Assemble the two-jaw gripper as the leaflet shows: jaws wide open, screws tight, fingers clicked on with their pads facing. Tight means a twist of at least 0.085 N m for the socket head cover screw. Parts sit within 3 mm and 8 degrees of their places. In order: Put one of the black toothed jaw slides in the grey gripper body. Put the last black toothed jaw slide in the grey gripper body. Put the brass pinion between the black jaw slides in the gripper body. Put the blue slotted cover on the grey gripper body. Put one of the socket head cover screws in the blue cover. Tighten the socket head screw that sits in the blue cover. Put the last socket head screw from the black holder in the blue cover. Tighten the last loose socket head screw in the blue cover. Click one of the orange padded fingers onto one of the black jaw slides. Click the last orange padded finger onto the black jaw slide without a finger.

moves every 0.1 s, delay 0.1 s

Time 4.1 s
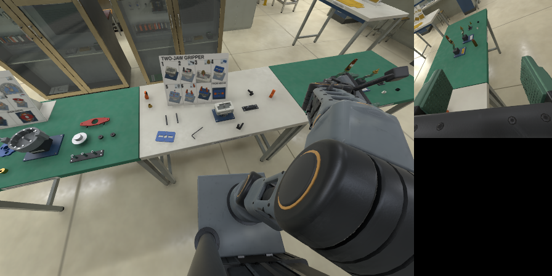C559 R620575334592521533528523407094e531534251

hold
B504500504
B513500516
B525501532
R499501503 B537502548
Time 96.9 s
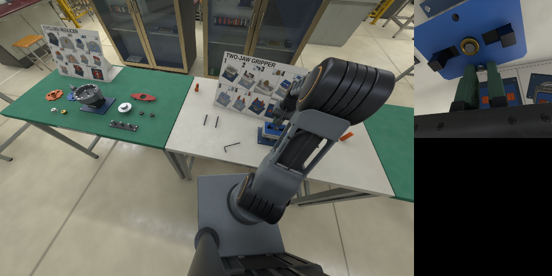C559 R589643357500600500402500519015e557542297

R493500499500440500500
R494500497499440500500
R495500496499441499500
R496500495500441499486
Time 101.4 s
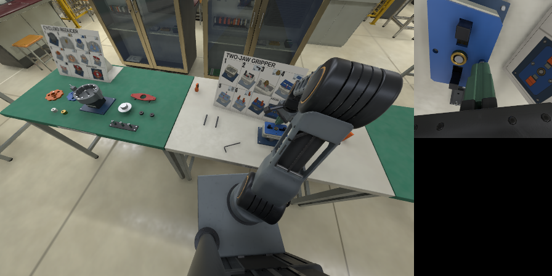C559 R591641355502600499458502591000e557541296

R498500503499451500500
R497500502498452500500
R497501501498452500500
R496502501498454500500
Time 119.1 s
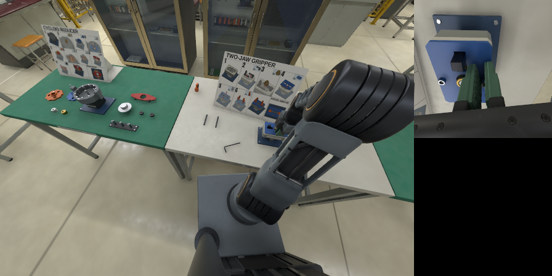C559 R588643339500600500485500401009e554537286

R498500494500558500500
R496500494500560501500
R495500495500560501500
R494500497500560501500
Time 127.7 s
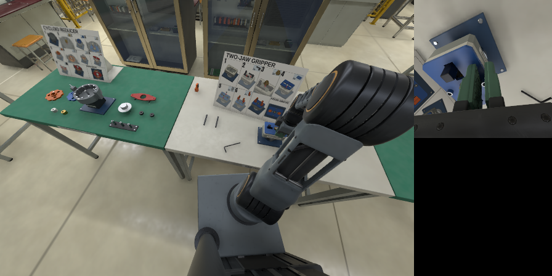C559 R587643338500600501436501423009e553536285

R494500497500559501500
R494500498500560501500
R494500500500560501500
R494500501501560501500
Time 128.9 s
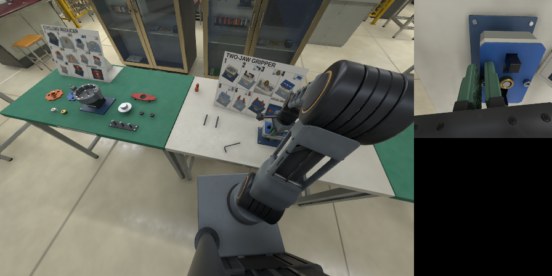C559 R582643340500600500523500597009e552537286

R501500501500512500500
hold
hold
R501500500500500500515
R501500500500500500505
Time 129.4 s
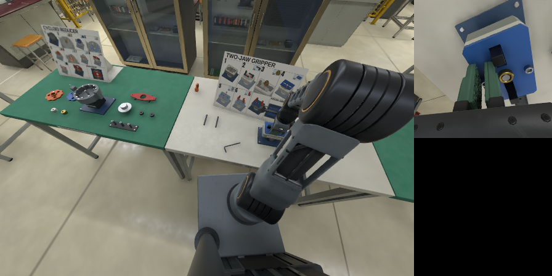C559 R582643341500600500542500591009e552537286

hold
hold
R500500499500496500500
R499500497500475500500
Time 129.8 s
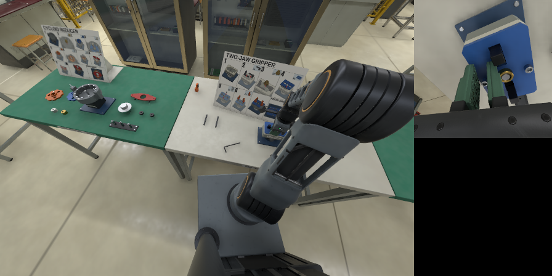C559 R582643341500600500540500591014e552537286

R499499495500453499500
R500499494500442499500
R501500493500440500500
R503500494499440500500
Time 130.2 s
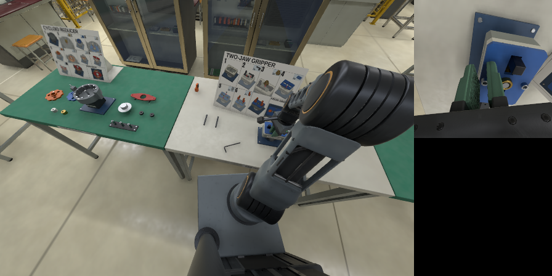C559 R582643338500600500464499593014e552536284

R504500495499441499500
R504500496500441499500
R505500496500440499500
R506500498499440499500
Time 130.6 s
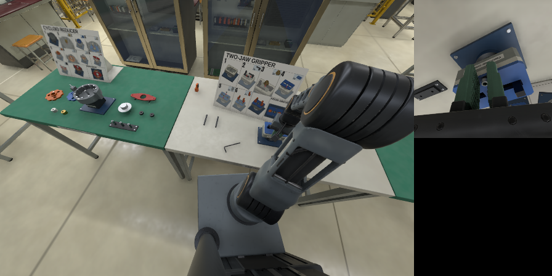C559 R584643336500600500405500530014e552536283

R507500500499440499500
R507500502499440500500
R506500502500441500500
R505500504500441499500
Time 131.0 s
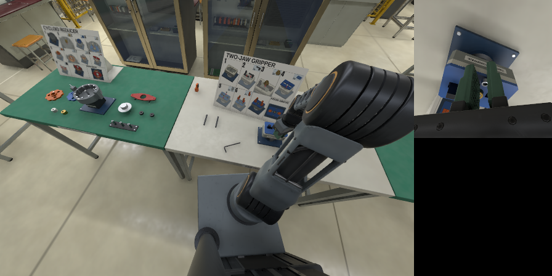C559 R587643337500600500417500445014e553536284

R504500505500440499486
R503500506499440499500
R502500506500445499500
R501500504500465500500
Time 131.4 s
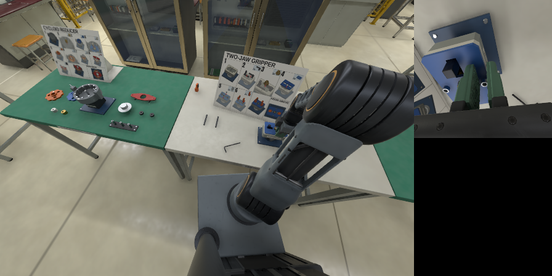C559 R588643339500600500489500401014e554537286

R500500501500491500500
R500500497500523500500
R499500494500547500500
R497500494501558501500
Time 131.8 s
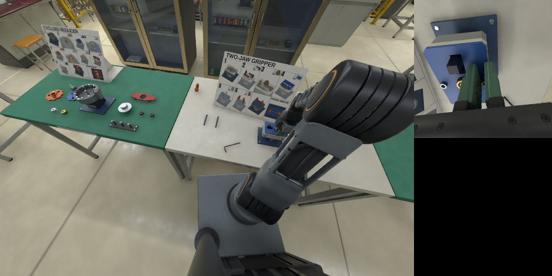C559 R588643339500600500465500406009e554537286

R496500494501560501500
R495500496500560501500
R494500497500559501500
R494500498500559501500
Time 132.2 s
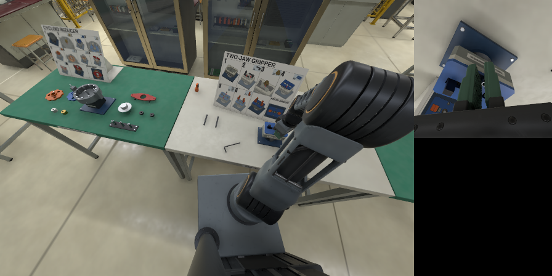C559 R586643337500600500405501469009e553536284

R494500500500560501500
R494500501500560501500
R494500503501559501500
R495500504501559501500
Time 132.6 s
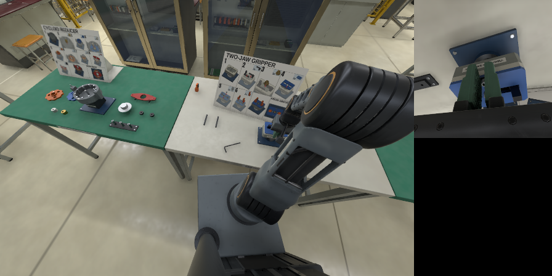C559 R583643337501600500416501554009e552536284

R496500505501560501500
R497500506501560501500
R499500506501560501515
R500500507501560501505
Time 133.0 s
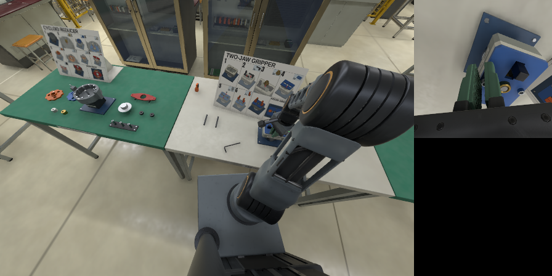C559 R582643339500600500490500600009e552536285

R501500506501555501500
R501500504501535500500
R500500501500509500500
R501499499500477500500
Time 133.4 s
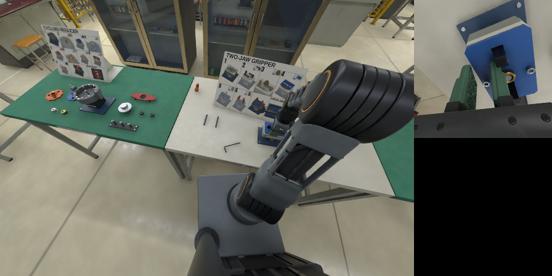C559 R582643341500600500541500591014e552537286

R500500494500452500500
R500500493500442499500
R501500494500441499500
R503499494500440500500
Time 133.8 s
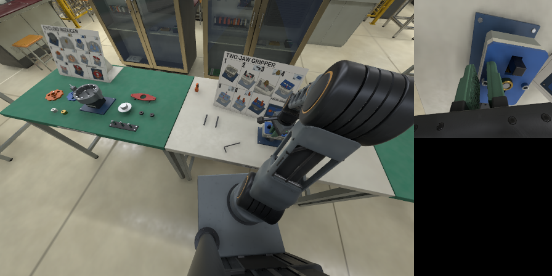C559 R582643339500600500464500593014e551536284

R504500494499440500500
R505500496499440499500
R505500497500440499500
R506500498500441499500
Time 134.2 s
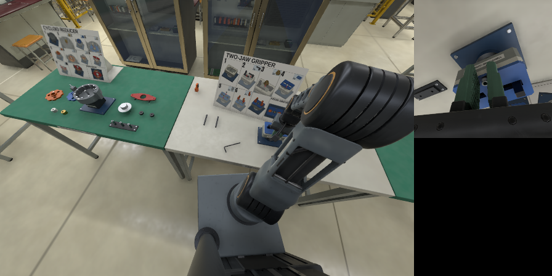C559 R584643337500600500405500530014e552536283

R507500500499441499500
R507500502499440499500
R506500502500440500500
R505500503500440500500
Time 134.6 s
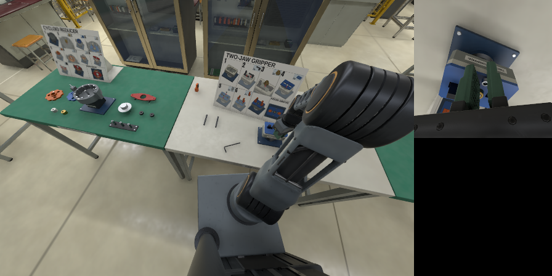C559 R587643337500600500417500444014e553536284

R504500505500440499486
R503500506500441499500
R502500506500445499500
R501500504500465499500
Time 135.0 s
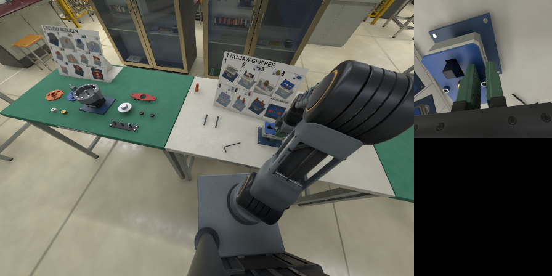C559 R588643339500600500489500401009e554537286

R500500501500491500500
R499500497500523500500
R498500494500548500500
R497500494500558501500
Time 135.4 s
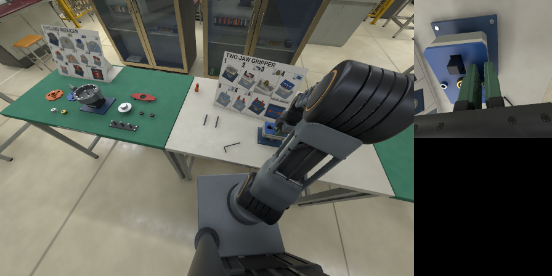C559 R588643339500600500465501406009e554537285

R496500495500559501500
R495500496500559501500
R494500497500560501500
R494500499501560501500
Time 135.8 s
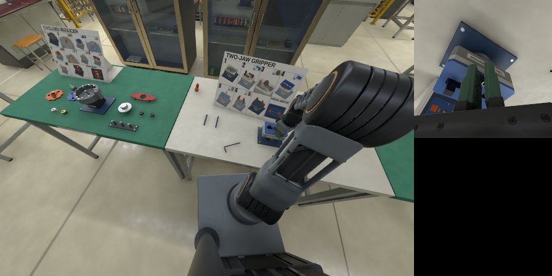C559 R586643337500600500405500469009e553536284

R494500500501560501500
R494500502501560501500
R494500503500559501500
R495500504500559501500
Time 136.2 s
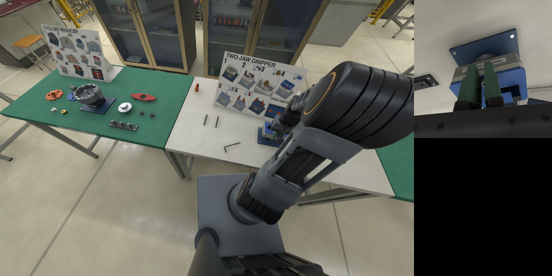C559 R583643337500600500416500555009e552536284

R496500505501560501500
R498500506501560501500
R499500507501560501500
R501500507501560500500
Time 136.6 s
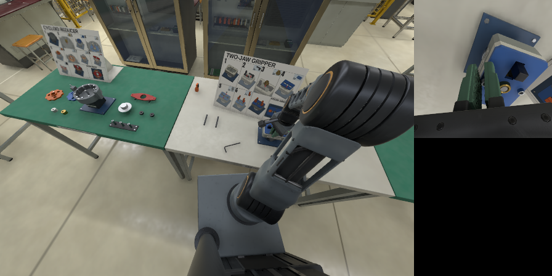C559 R582643339500600500490500600009e552536285

R502500506501555500500
R502500504501535500500
hold
R501500500500502500500
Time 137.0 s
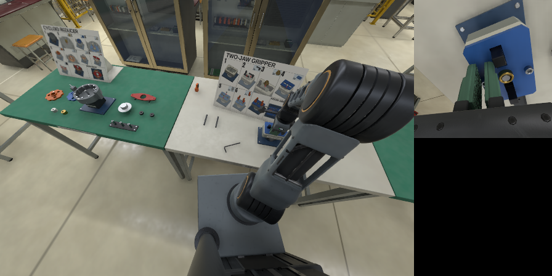C559 R582643341500600500542500591009e552537286

hold
hold
R501500499500499500515
R501500499500499500506
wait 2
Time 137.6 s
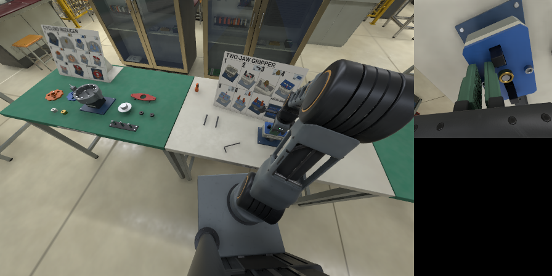C559 R582643341500600500542500591016e552537286

R500500500500496500500
R500500499500475499500
R499500495500453499500
R500499493500443500500
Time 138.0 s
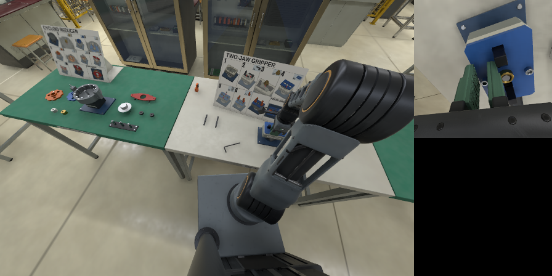C559 R582643340500600500518500598015e552536285

R502499494499441500500
R503500494499440499500
R503500495500440499500
R504500496500440500500
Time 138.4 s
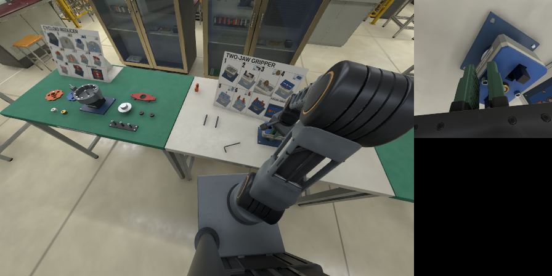C559 R583643337500600500435500576015e552536284

R506500497499440499500
R507500498499440499500
R506500500500441500500
R506500501500441500500
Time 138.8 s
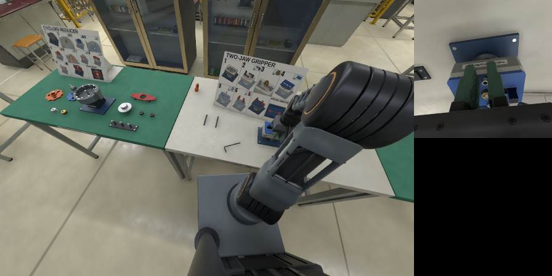C559 R585643336500600500400500497015e552536284

R506500502500440499500
R506500504500440499500
R505500505500440499486
R503500506499440499500
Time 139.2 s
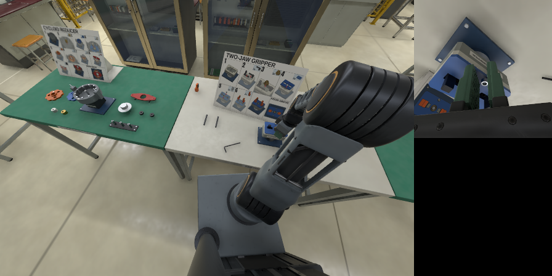C559 R588643338500600500440500420015e554537285

R501500506499445499500
R501500504500465500500
R500500501501491500500
R499500497501523500500
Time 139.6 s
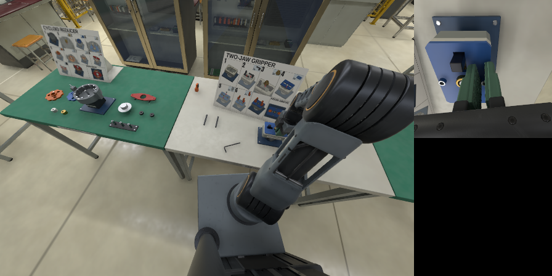C559 R588643340500600500500500400009e554537286

R498500495500548500500
R497500494500558501500
R496500495500559501500
R495500497500560501500
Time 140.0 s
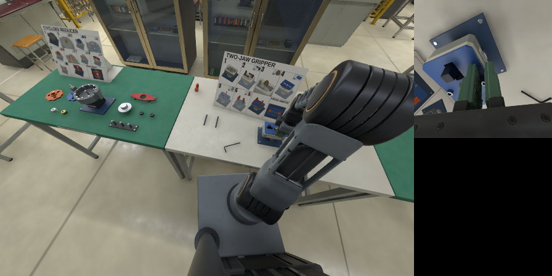C559 R587643338500600500436500423009e553536285

R494500498500560501500
R494500500501560501500
R494500502501560501500
R495500503501559501500
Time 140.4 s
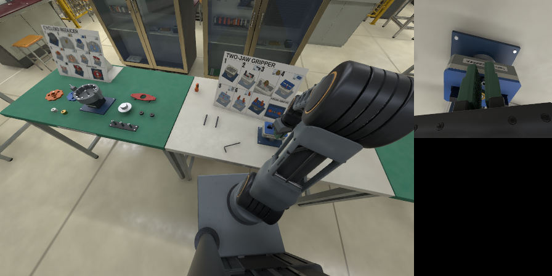C559 R585643337500600500400500502009e552536284

R496500504501559501500
R497500505501560501500
R497500505501560501500
R498500505500560500500
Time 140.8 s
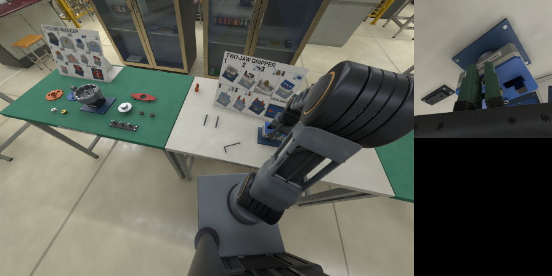C559 R583643338500600500439500579009e552536284

R499500505500560500500
R500500505501560501500
R501500505501556501500
R501500503500535501500
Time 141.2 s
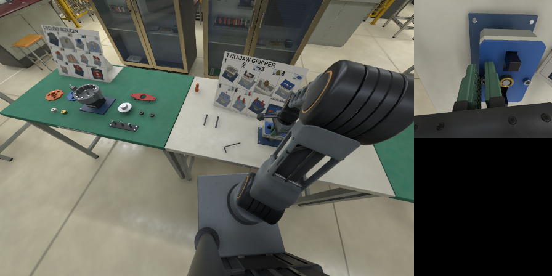C559 R582643340500600500523500597009e552537286

R500501501500513500500
hold
hold
R500501500500500500514
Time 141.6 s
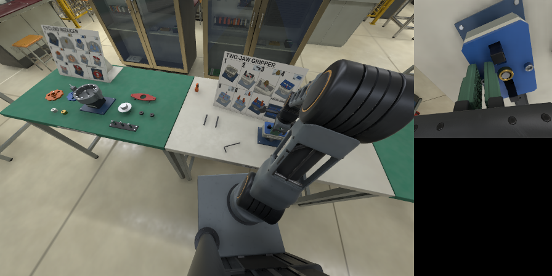C559 R583643341500600500543500591008e552537286

R500501500500500500506
hold
hold
hold
hold
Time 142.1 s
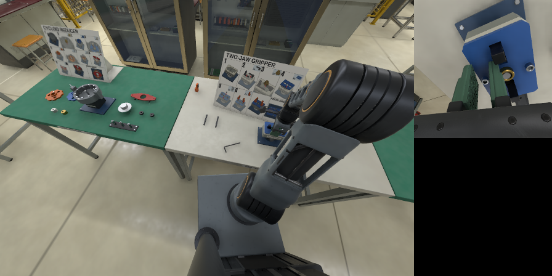C559 R583643341500600500543500590014e552537286

hold
hold
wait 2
R499496500500498500500
R498493500500493500486
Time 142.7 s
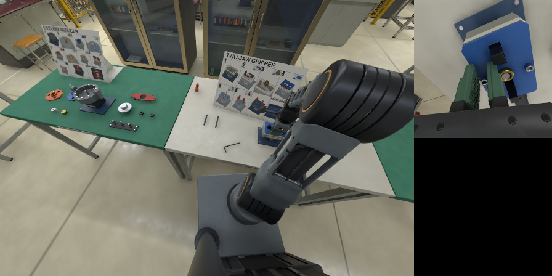C559 R582643341500600500542500591014e552536286

R498494498500477500500
R500497496499462499500
R501499495499455499500
R502500495499453499500
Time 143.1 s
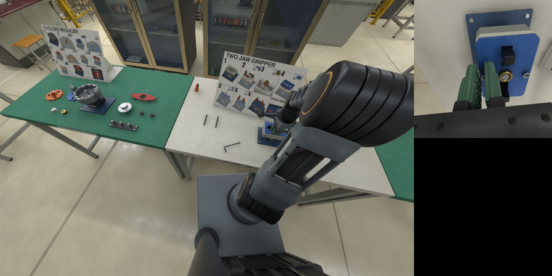C559 R582641339501600500494500600000e551536284

R503500495498452499500
R504500495498452499500
R504500496498453500500
R504500497498453500500
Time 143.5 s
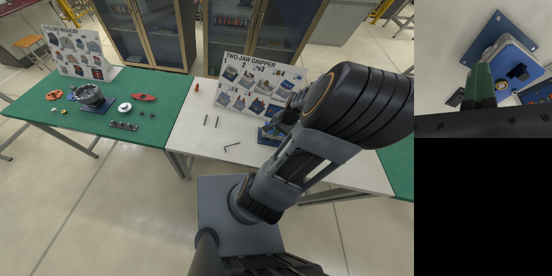C559 R584641337502600498430502571000e551536283

R504501499498453500500
R504502499498456500500
R504505500499469500500
R502508500500483500500
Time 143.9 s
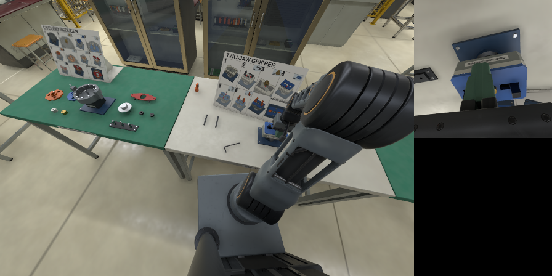C559 R585642337502600498402503519000e552536284

R501508501500493500500
R501511501499500500500
R501513502499508500500
R500514503499518500500
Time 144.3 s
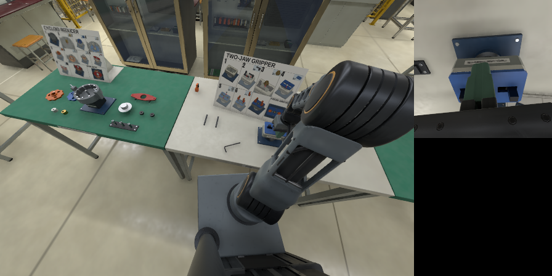C559 R586642338502600499401503516000e553536285

R499514504500534499500
R498514505501547499500
R499515506501554499500
R499514507501554499500
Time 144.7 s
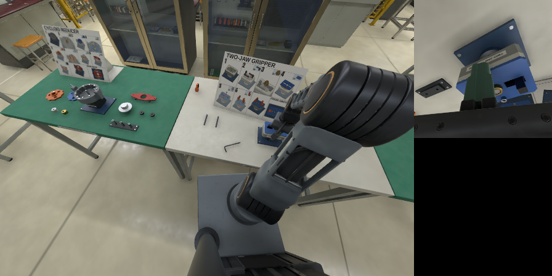C559 R585642338503600498428503570000e552536286

R500512507501547499500
R501509506501538500500
R501502505501526500500
R501496504500515500500
